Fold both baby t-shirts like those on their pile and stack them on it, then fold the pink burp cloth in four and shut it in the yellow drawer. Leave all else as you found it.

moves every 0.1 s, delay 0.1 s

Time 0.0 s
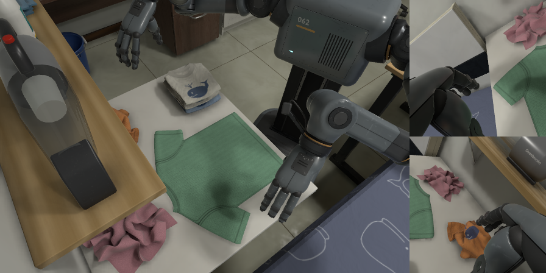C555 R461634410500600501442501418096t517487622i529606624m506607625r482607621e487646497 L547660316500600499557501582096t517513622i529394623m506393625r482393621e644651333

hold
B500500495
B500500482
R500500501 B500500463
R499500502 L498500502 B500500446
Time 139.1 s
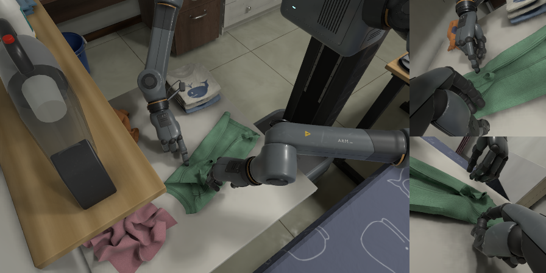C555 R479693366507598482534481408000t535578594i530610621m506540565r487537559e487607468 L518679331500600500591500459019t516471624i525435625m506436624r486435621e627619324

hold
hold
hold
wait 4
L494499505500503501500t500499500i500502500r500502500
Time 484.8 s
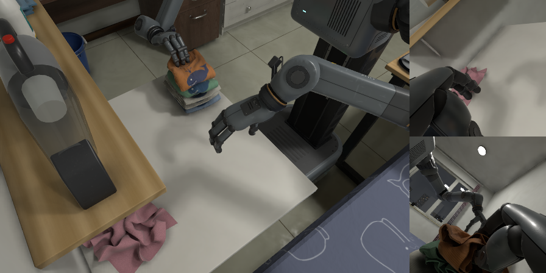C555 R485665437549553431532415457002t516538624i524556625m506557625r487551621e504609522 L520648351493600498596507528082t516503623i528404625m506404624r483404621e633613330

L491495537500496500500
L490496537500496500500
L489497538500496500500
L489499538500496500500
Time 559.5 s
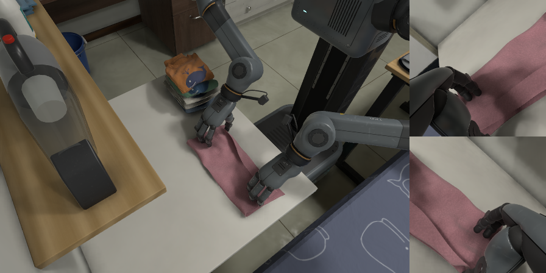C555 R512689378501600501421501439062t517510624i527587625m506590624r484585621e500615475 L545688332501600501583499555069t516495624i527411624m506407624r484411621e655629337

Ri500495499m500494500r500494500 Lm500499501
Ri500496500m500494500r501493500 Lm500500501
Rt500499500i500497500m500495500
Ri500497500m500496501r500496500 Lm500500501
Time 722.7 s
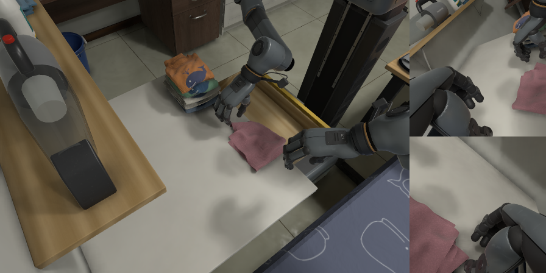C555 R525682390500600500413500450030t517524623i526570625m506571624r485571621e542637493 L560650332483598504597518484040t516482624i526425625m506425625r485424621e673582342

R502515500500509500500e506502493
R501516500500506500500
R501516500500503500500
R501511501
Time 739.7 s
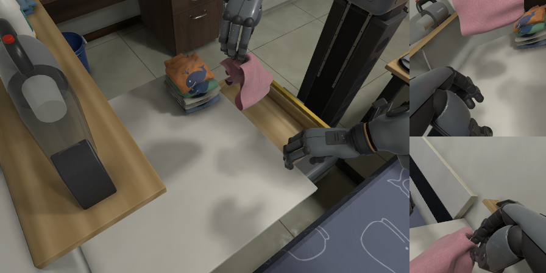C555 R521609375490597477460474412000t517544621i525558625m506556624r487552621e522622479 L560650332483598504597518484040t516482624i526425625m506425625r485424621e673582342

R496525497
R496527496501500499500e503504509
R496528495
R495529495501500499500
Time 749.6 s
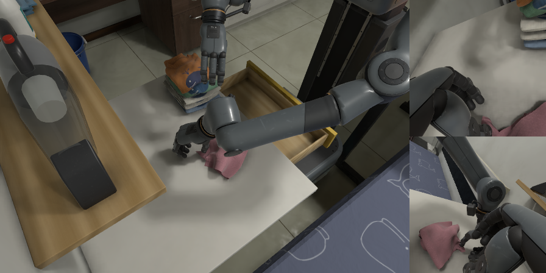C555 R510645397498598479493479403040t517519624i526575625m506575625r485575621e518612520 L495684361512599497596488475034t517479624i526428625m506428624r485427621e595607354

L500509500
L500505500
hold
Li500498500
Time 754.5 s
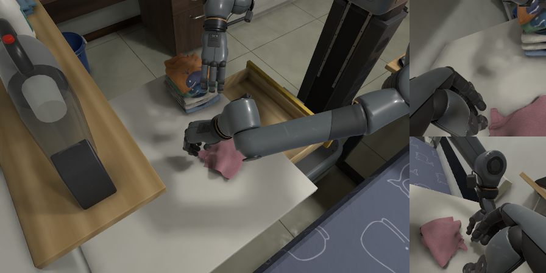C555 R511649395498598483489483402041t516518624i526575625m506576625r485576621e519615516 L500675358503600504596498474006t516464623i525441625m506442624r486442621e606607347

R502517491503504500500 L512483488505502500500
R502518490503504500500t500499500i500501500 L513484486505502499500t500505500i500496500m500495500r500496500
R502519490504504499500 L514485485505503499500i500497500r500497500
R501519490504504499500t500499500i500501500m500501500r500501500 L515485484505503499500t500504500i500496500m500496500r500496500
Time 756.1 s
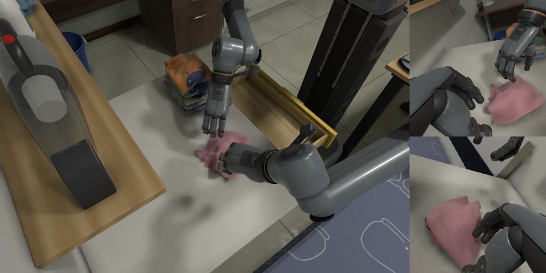C555 R514680380500600500472500404047t517515624i526578625m506579625r485579621e527628493 L526655331512595527591500459035t517479624i526427625m506427624r485427621e621600338

hold
hold
hold
hold
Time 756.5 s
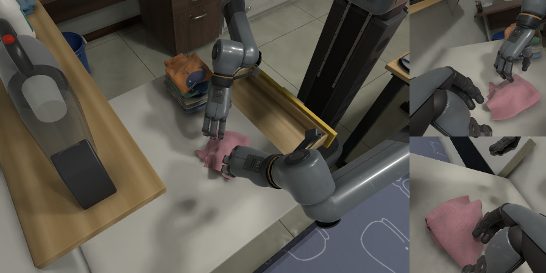C555 R514681379500600500472500404047t517515624i526578625m506579625r485579621e527628492 L528655329513595528591500459036t517480624i526427625m506427624r485427621e621600338

R501501500499502501500
R502502501498505501500
R503505501497507501500
R502508502497507501500
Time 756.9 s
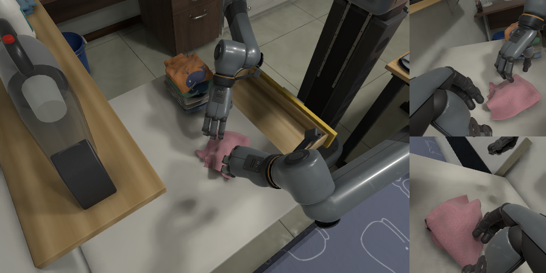C555 R514682379499600498467498406047t517515624i526578625m506579625r485579621e529629492 L528655329513595528591500459036t517480624i526427625m506427624r485427621e621600338

R502511502497504501500
R502512501498502501500
R501513501498501501500
R501512501
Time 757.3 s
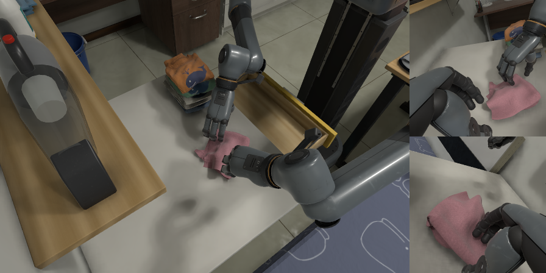C555 R515686380498600494462494408047t517515624i526578625m506579625r485579621e534632494 L528655329513595528591500459036t517480624i526427625m506427624r485427621e621600338

R500507501
R500502500
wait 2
Rt500502500i500498500m500497500r500497500
Rt500505500m500498500r501494500
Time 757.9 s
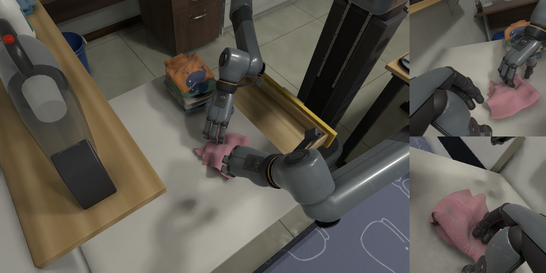C555 R515689380497600493462493408047t517515624i526578625m506579625r485579621e535633494 L528655329513595528591500459036t517480624i526427625m506427624r485427621e621600338

Rt500502500m500498500r500498500
Rt500502500i500499500r500495500
Rt500509498i500494499m500496499
Rt500501500i500499500m500499500r500498500
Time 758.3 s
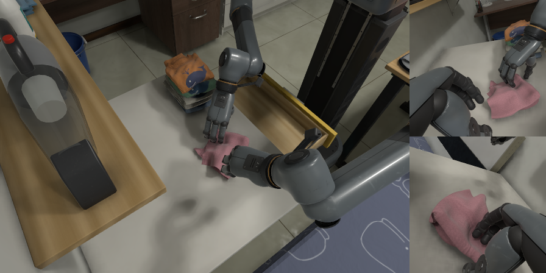C555 R515689380497600493462493408042t517519624i526577625m506577625r485573621e535633494 L528655329513595528591500459036t517480624i526427625m506427624r485427621e621600338

Rt500507499i500496500m500497500r500498500
Rt500497501i500500501m500499501r500502500
Rt500500501i500498500m500498500r500499500
Rt500500501r500496500
Rt500507499i500496499m500497499
Rt500503500i500496500m500495500r500498500
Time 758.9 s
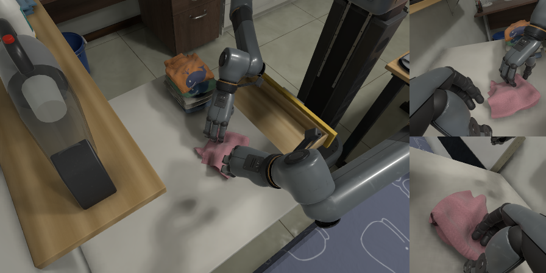C555 R515689380497600493462493408034t517522624i526573625m506573625r485571621e535633494 L528655329513595528591500459036t517480624i526427625m506427624r485427621e621600338

Rt500506499i500497500m500498500r500498500
Rt501513497i499494499m500497499r500498500
Rt502520494i499490497m500495498r500497500
Ri499490498m500494499
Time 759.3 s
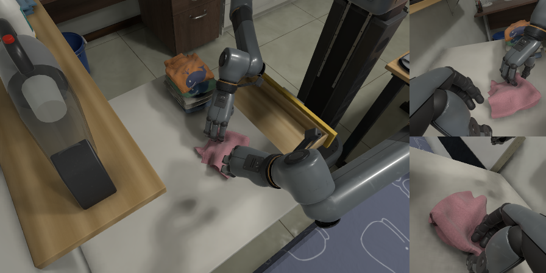C555 R515689380497600493462493408022t517531623i525568624m506570624r486567621e535633494 L528655329513595528591500459036t517480624i526427625m506427624r485427621e621600338

Rt501510497r500497500
Ri500495500m500497500r500497500
Rt500506498i500494498m500496499r500497500
Rt500506498i499493498m500496499r500497500
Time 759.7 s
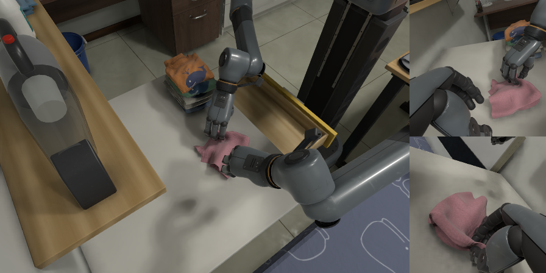C555 R515689380497600494462493408001t519544619i525561623m506563623r486563621e535633494 L528655329513595528591500459036t517480624i526427625m506427624r485427621e621600338

Rt500507498m500496499r500497500
hold
Ri499492498r500498500
Rt500507497m500496499
Rt500508497
Ri499491497r500499500
Rm500496499
Rt500509497r500498500
hold
Rm500495499
Ri499490497
Rt501510496
Rm500495498r500499500
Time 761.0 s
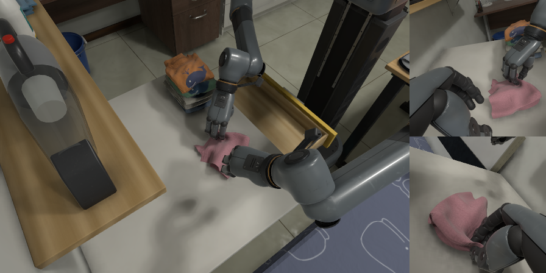C555 R515689380497600493462493408000t518545621i525560624m506561624r487556621e535633494 L528655329513595528591500459036t517480624i526427625m506427624r485427621e621600338

Ri499490497
hold
Rm500495498
Rt501511495i499489496
R500496500r500499500
R500491500
R500485499499499500500
R500482499m500495498
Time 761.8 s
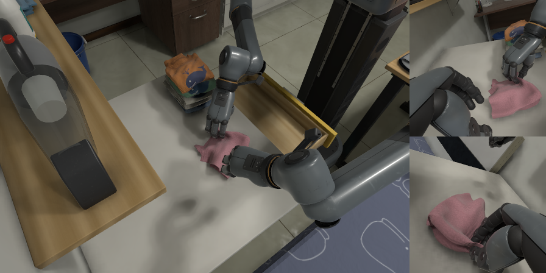C555 R515686380497600493462493408000t518544621i525560624m506560624r487555621e535633494 L528655329513595528591500459036t517480624i526427625m506427624r485427621e621600338

R500480499499499501500e491495502
R501478499
R501475499499499500500
R500472499
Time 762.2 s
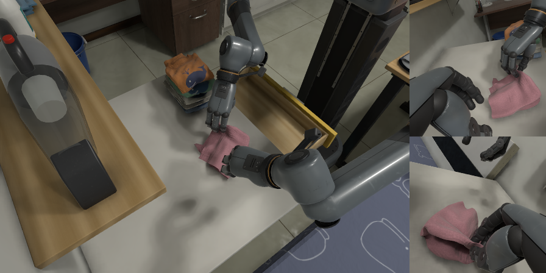C555 R515679379496600492463491407000t518544621i525560624m506560624r487555621e532631495 L528655329513595528591500459036t517480624i526427625m506427624r485427621e621600338

R501471499499498500500
R501469499499498501500
R501468500499498501500
R502467500498498500500
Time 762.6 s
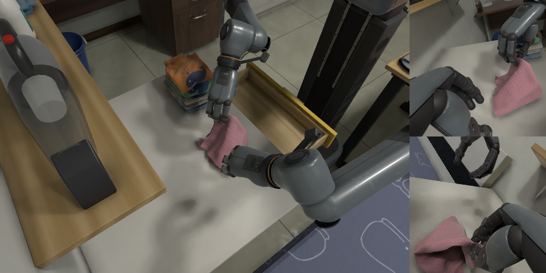C555 R516664379496599490465489407000t518544621i525560624m506560624r487555621e528629496 L528655329513595528591500459036t517480624i526427625m506427624r485427621e621600338

R502465499498498500500
R502465500498498501500
R503465500498498501500
R503464500498498501500
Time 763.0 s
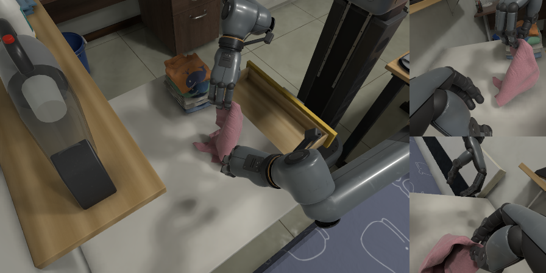C555 R517649378495599487468486406000t518544621i525560624m506560624r487555621e525626495 L528655329513595528591500459036t517480624i526427625m506427624r485427621e621600338

R503465501498498500500
R502466501498498500500
R502467501498497501500
R502467501e489488495
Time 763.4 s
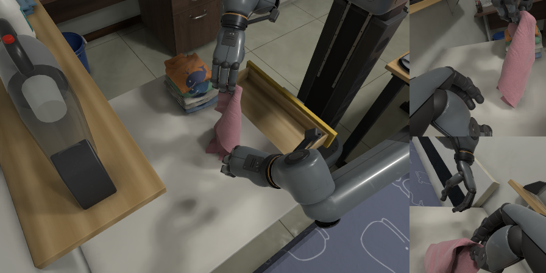C555 R518634378495598483472483406000t518544621i525560624m506560624r487555621e521623494 L528655329513595528591500459036t517480624i526427625m506427624r485427621e621600338

R502469501499498500500e489488495
R502471501498497500500
R502474501498497501500
R501475500498498501500
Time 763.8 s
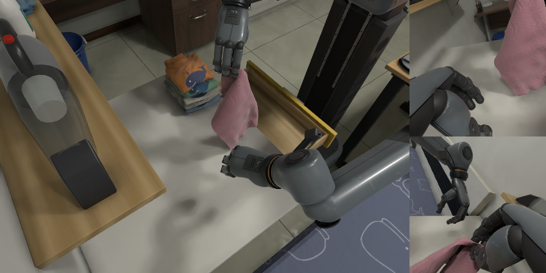C555 R519621379495598481475480405000t518544621i525560624m506560624r487555621e517619492 L528655329513595528591500459036t517480624i526427625m506427624r485427621e621600338

R501477500499498500500
R501479501499498500500
R501483501
R501485501499499500500
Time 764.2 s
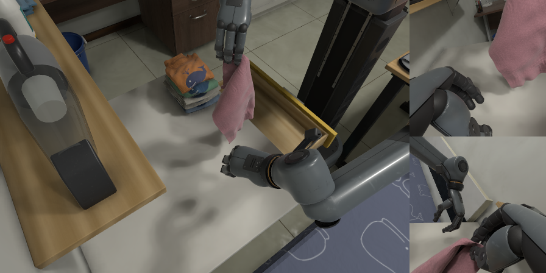C555 R519612379495598479478478405000t518544621i525560624m506560624r487555621e514616490 L528655329513595528591500459036t517480624i526427625m506427624r485427621e621600338

R501490501
hold
hold
hold
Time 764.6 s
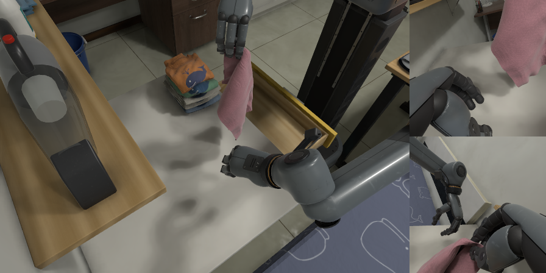C555 R519608379495597478479477405000t518544621i525560624m506560624r487555621e513614489 L528655329513595528591500459036t517480624i526427625m506427624r485427621e621600338

hold
hold
hold
hold
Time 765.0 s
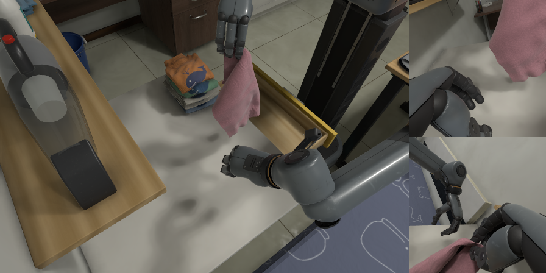C555 R519608379495597478479477405000t518544621i525560624m506560624r487555621e513614489 L528655329513595528591500459036t517480624i526427625m506427624r485427621e621600338

hold
hold
hold
hold
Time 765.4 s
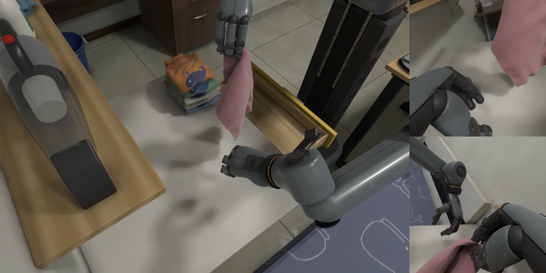C555 R519609379495597478479477405000t518544621i525560624m506560624r487555621e513614489 L528655329513595528591500459036t517480624i526427625m506427624r485427621e621600338

hold
hold
hold
hold
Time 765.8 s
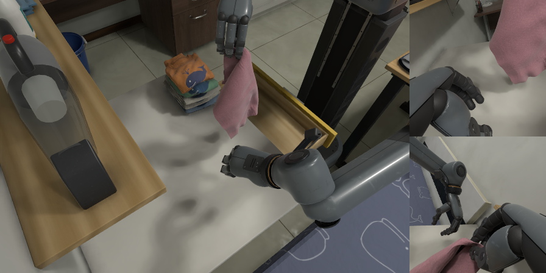C555 R519609379495597478479478405000t518544621i525560624m506560624r487555621e513614489 L528655329513595528591500459036t517480624i526427625m506427624r485427621e621600338

hold
hold
hold
hold
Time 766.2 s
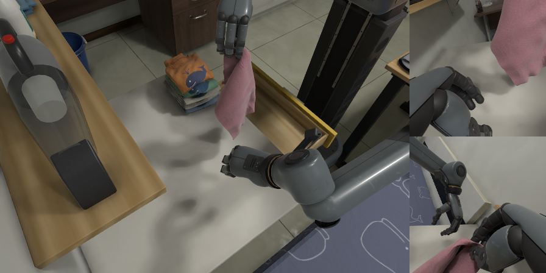C555 R519609379495597478479477405000t518544621i525560624m506560624r487555621e513614489 L528655329513595528591500459036t517480624i526427625m506427624r485427621e621600338

hold
hold
hold
hold
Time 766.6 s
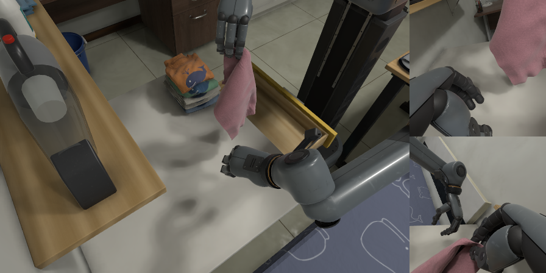C555 R519609379495597478479477405000t518544621i525560624m506560624r487555621e513614489 L528655329513595528591500459036t517480624i526427625m506427624r485427621e621600338

hold
hold
hold
hold
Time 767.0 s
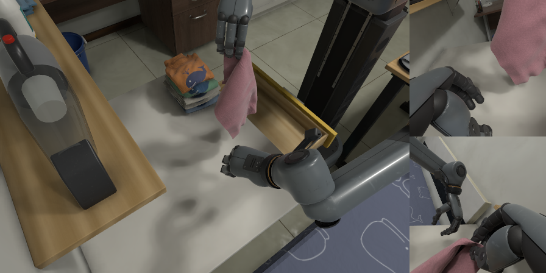C555 R519609379495597478479477405000t518544621i525560624m506560624r487555621e513614489 L528655329513595528591500459036t517480624i526427625m506427624r485427621e621600338

hold
hold
hold
hold
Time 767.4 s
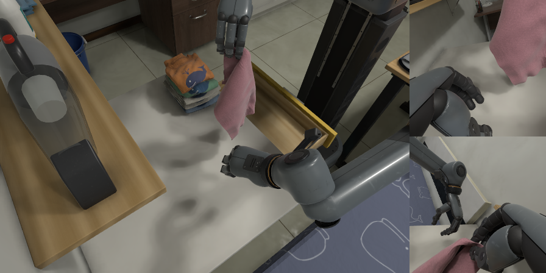C555 R519609379495597478479477405000t518544621i525560624m506560624r487555621e513614489 L528655329513595528591500459036t517480624i526427625m506427624r485427621e621600338

hold
hold
hold
hold
hold
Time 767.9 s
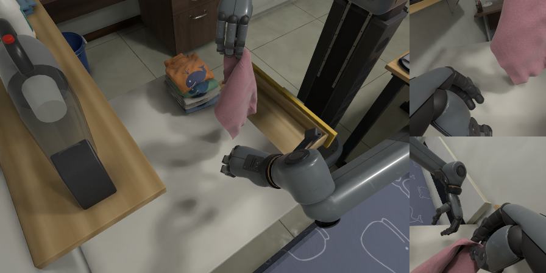C555 R519609379495597478479477405000t518544621i525560624m506560624r487555621e513614489 L528655329513595528591500459036t517480624i526427625m506427624r485427621e621600338

R499499499500498500500 L500501500501499499500
R499498499500496500500 L500501500503499499500
R499497499500495500500 L500501500504498499500
R499497500500494500500 L500502500504498498500
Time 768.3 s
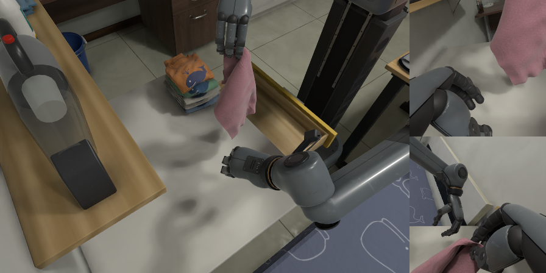C555 R519608379496597478482478404000t518544621i525560624m506560624r487555621e513614489 L528655329513594531591500460036t517480624i526427625m506427624r485427621e621600338

R499497500501493500500 L500502500504498498500
R498497499501492500500 L500502500504497498500i500499500m500499500r500499500
R498497498501492500500m500495498 L500502501505497498500
R498497498501491500500 L500502502506497498500
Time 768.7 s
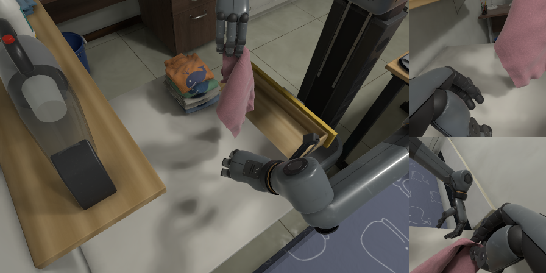C555 R518607378499598479493479403000t518544621i525560624m506560624r487555621e512612489 L528656330515592537593500463036t517480624i526427625m506427624r485426621e619601339

R498496499501490500500 L500502502506496498500
R497496499501490500500 L501503501506496497500t500501500
R498497499501490500500 L501502502507496497500
R498496498501489500500 L501502503507496498500
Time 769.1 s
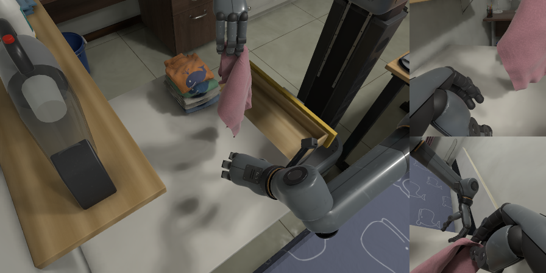C555 R518606378501598480506480402000t518544621i525560624m506560624r487555621e510609488 L528657331516588545595500468037t517480624i526426625m506426624r485426621e617602340

R497496498501489500500 L501502504507496498500
R497497498501489500500 L501501503507495498500
R498497499502489501500 L501501504507495498500
R498497499502489501500 L501501505507495498500
